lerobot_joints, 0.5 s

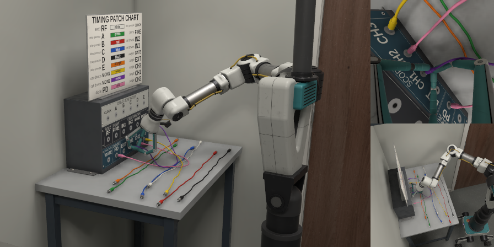R joints 94 45 -117 100 52 -54 -48, 734 -237 19, 51 -4 -86, -45 84 -30, 5, tips 0 -11 166, 5 6 165, -4 6 166. Torso joints 367. Base. Camera -415 1269 656, 50 -83 -26, -85 -52 2
{"j1.pos": 93.6, "j2.pos": 44.6, "j3.pos": -116.8, "j4.pos": 100.5, "j5.pos": 52.4, "j6.pos": -53.7, "j7.pos": -48.0, "grip.pos": 3, "thumb_x.pos": 0.0, "thumb_y.pos": -11.3, "thumb_z.pos": 166.3, "index_x.pos": 4.6, "index_y.pos": 6.0, "index_z.pos": 165.3, "middle_x.pos": -4.2, "middle_y.pos": 6.3, "middle_z.pos": 165.6, "t1.pos": 367.5, "forward.pos": 0.0, "left.pos": 0.0, "turn_left.pos": 0.0}

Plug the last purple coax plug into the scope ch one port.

{"j1.pos": 93.4, "j2.pos": 42.8, "j3.pos": -116.5, "j4.pos": 98.1, "j5.pos": 53.8, "j6.pos": -53.3, "j7.pos": -49.2, "grip.pos": 12, "thumb_x.pos": 0.0, "thumb_y.pos": 11.8, "thumb_z.pos": 150.5, "index_x.pos": -16.9, "index_y.pos": -9.5, "index_z.pos": 147.6, "middle_x.pos": 17.8, "middle_y.pos": -10.1, "middle_z.pos": 147.1, "t1.pos": 367.5, "forward.pos": 0.2, "left.pos": 0.0, "turn_left.pos": 0.0}
